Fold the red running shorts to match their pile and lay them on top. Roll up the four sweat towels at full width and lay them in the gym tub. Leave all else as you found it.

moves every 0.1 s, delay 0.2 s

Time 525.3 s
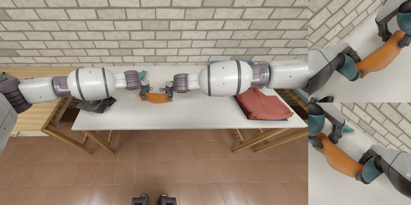C552 R525644383500600499491501600024t522536652i530579654m506582654e628545318 L481644386500600500482500402023t522464653i530421654m506419655e374567310 E500552

R503481517500498500500t500501500m500499500e500488500 L502481512500497500500
R503481518500497500500e499488501 L502482513500497501500t500500501
R503486516t499500500e499491501 L501486511500498501500i499500500
R502490514500499500500e499494501 L501490509500498500500
R501491511501499500500t500499500e499495501 L501491507t500498499i499502500m500502500
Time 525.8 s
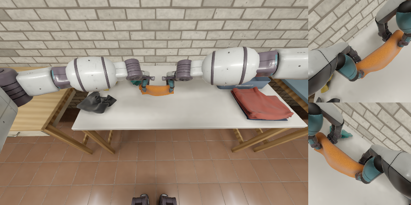C552 R526634392500600499486501599022t522537653i530578654m506581654e628540318 L481634392500600500486500401024t521464653i531420654m506420655e376563313 E500552

R501495506i500500501e500497500 L500495504i500502500
Re501499500 L500498502
hold
hold
R500499501i500499499
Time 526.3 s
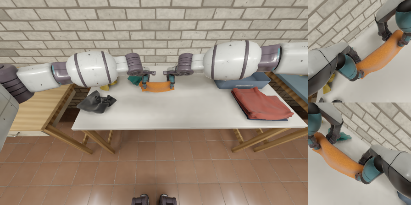C552 R527630396500600500485500599024t522535653i530579655m506581654e627537318 L482630395500600500488500401023t522464653i530421655m506421655e377562314 E500552

R500499501
hold
hold
hold
B500498500
B501496500
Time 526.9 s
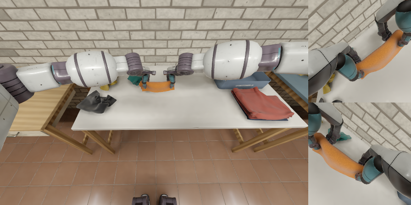C552 R527630396500600500485500599024t522535653i530578654m506581654e627537318 L482630395500600500488500401023t522464653i530421655m506421655e377561314 E500552

B501494500
B502492500
B502490500
B502488500
B502486500
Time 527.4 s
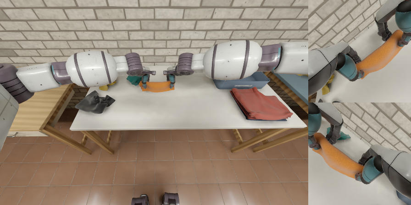C552 R527630396500600500485500599024t522535653i530578654m506581654e627537318 L482630395500600500488500401023t522464653i530421655m506421655e377561314 E500552

B503484500
B504483500
B504481500
B504479501
B504478501
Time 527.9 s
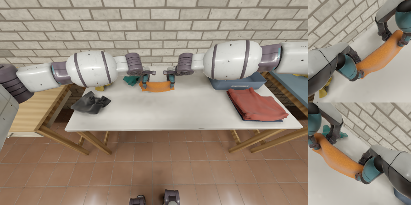C552 R527630396500600500485500599024t522535653i530578654m506581654e626537318 L482630395500600500488500401023t522464653i530421655m506421655e376561314 E500552

B505476500
B505474500
B505473500
B505472500
B506470500
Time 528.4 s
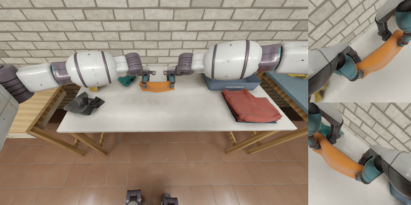C552 R527630396500600500485500599024t522535653i530578654m506581654e626537318 L482630395500600500488500401023t522464653i530421655m506421655e376561314 E500552

B506468500
B506467500
B506466500
B507465501
B507464501
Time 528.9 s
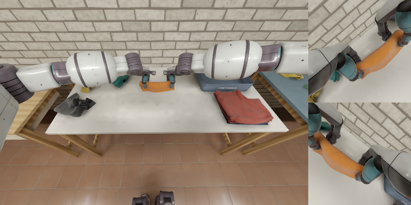C552 R527630396500600500485500599024t522535653i530578654m506581654e625537318 L482630395500600500488500401023t522464653i530421655m506421655e375561314 E500552

B507464500
B507463500
B507462500
B508461500
B508460500
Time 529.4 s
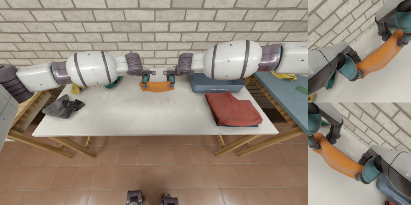C552 R527630396500600500485500599024t522535653i530578654m506581654e625537318 L482630395500600500488500401023t522464653i530421655m506421655e375561314 E500552

B508459501
B507459501
B508459500
B508459500
B508459500
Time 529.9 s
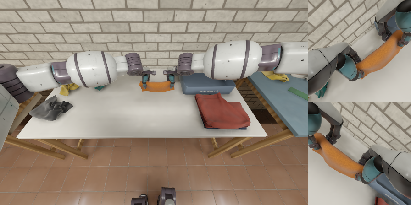C552 R527630396500600500485500599024t522535653i530578654m506581654e625537318 L482630395500600500488500401023t522464653i530421655m506421655e375561314 E500552

B508459500
B508459500
B507460501
B507460501
B508460500
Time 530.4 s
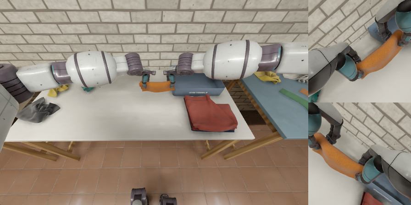C552 R527630396500600500485500599024t522535653i530578654m506581654e625537318 L482630395500600500488500401023t522464653i530421655m506421655e375561314 E500552

B508460500
B508461500
B507461500
B507462500
B507463501
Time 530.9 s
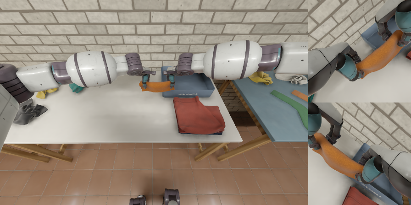C552 R527630396500600500485500599024t522535653i530578654m506581654e625537318 L482630395500600500488500401023t522464653i530421655m506421655e375561314 E500552

B507464501
B507465500
B506466500
B506468500
B506469500
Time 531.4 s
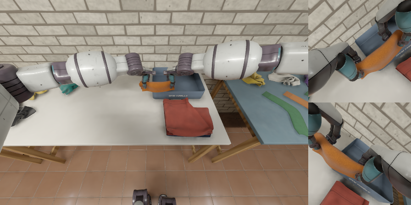C552 R527630396500600500485500599024t522535653i530578654m506581654e625537318 L482630395500600500488500401023t522464653i530421655m506421655e375561314 E500552

B506470500
B506471500
B505472500
B505474500
B505476501
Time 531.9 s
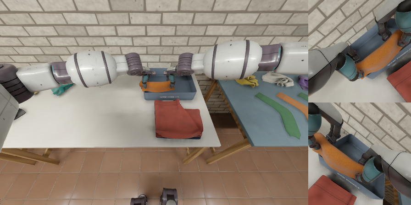C552 R527630396500600500485500599024t522535653i530578654m506581654e626537318 L482630395500600500488500401023t522464653i530421655m506421655e375561314 E500552

B504477501
B504479500
B504481500
B503483500
B503484500
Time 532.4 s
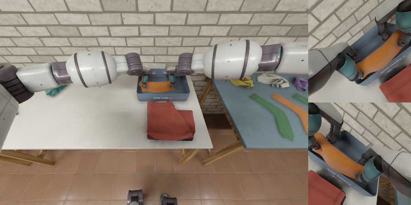C552 R527630396500600500485500599024t522535653i530578654m506581654e626537318 L482630395500600500488500401023t522464653i530421655m506421655e376561314 E500552

B503486500
B502488500
B501490500
B501492500
B502494500
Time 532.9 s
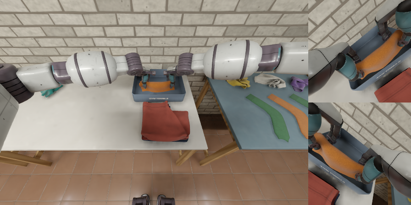C552 R527630396500600500485500599024t522535653i530578654m506581654e627537318 L482630395500600500488500401023t522464653i530421655m506421655e377561314 E500552

B501496500
hold
hold
hold
R500500503501500500500 L500500504501500500500
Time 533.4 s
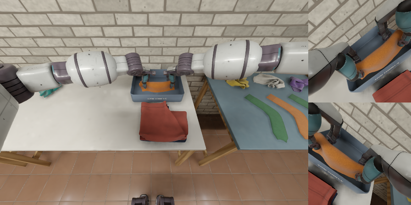C552 R527631396500600499485501599024t522535653i530578654m506581654e627537318 L482630395500600500488500401023t522464653i530421655m506421655e377561314 E500552

R501501508502500500500 L501500509502500500500
R501501514503500500500 L501501514503500500500
R501500518504500500500 L501501518504500500500
R502501522505500500500 L501501522505500500500
R502501525506500500500e494504505 L501501526506500500500e508502505
